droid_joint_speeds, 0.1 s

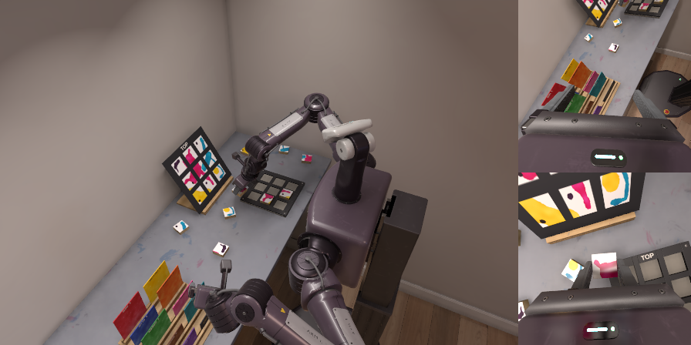R joints 106 44 -109 115 -74 -19 -10, 518 -183 83, 43 -8 -90, -19 -98 0, 45. L joints 86 137 -50 138 -65 52 -132, 285 352 286, 49 -47 -73, -86 -40 -32, 110. Torso joints 703. Base. Camera -65 734 1180, 34 -65 -68, -89 -45 -3

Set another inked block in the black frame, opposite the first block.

[0.58, -0.32, -0.71, -0.07, 0.04, 0.40, 1.29, 0.68, 0.00, 0.00, -0.01, 0.01, 0.00, -0.01, 0.00, 0.00, 0.003, 0.000, 0.000, 0.00]
